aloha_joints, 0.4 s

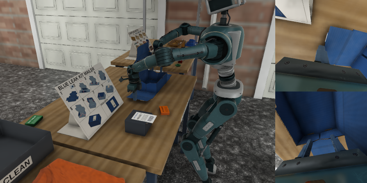R joints 92 31 -107 94 90 -73 -24, 475 -123 88, 2 0 -100, 100 -4 2, 62. L joints 91 51 -118 88 97 -60 32, 486 298 28, 0 -9 -100, -3 -100 9, 0. Torso joints 401. Base. Camera -22 1470 666, 35 -84 -42, -92 -38 -1
[1.586, 0.888, -2.055, 1.529, 1.685, -1.048, 0.559, 0.00, 1.604, 0.538, -1.875, 1.647, 1.565, -1.277, -0.421, 0.56, 0.401, 0.000, 0.000, 0.000]

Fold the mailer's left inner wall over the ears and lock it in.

[1.580, 0.966, -1.956, 1.555, 1.931, -1.007, 0.381, 0.14, 1.573, 0.530, -1.888, 1.625, 1.556, -1.252, -0.431, 0.57, 0.402, 0.000, 0.000, 0.000]
